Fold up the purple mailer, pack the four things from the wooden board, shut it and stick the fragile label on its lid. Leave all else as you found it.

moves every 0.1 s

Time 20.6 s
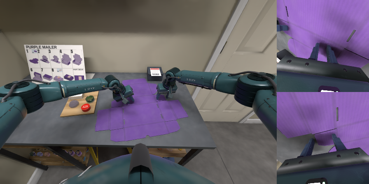C543 R539625375491598517402494483060e584545308 L489622367538589524411542485025e412552307 E501543

R497501501
R494501501
R493501500
R494501500
R494501500
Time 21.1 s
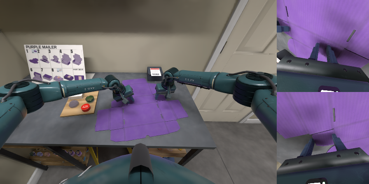C543 R537625375491598517402494483061e583545308 L489621367538589524411542485025e412552307 E501543

R494500500499500501500
hold
R495501500
hold
R495500500
R495497500499499503500
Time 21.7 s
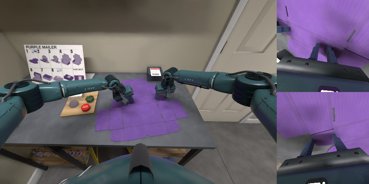C543 R537624375491598516402494484061e582545308 L488621367538589524410542485025e411552307 E501543

R494493500499499506500
R494489500499500509500
R493486500498500512500
R491484499497499513500
R489483499497499513500
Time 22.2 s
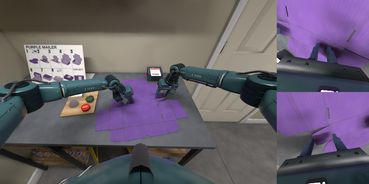C543 R536617375475596514404477484062e587544306 L488621367538589524410542485025e411552307 E501543

R486483498498500513500
R484484498498500513500
R481486497497499511500
R480491497498499509489
R480496497
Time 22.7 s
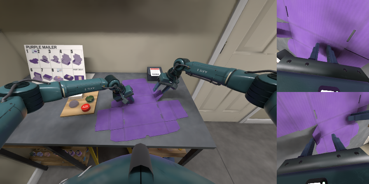C542 R529607374460591512409462485053e591543305 L488622367538589524411542485025e412552308 E501543

R481502497499500503480
R481508497
R482514498499499500484
R483520498
R483524498
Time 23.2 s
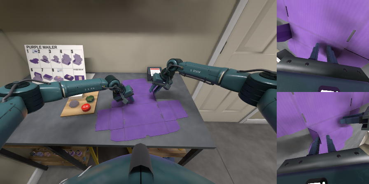C542 R520609372459591511409461484026e587544307 L489621367538589525411543486024e412552308 E501543

R486529499499500500500
R483520499500500502500
R487518499500500502500
R491519500499500502500 L499511499499500501509
R495521501 L496499499499500504500
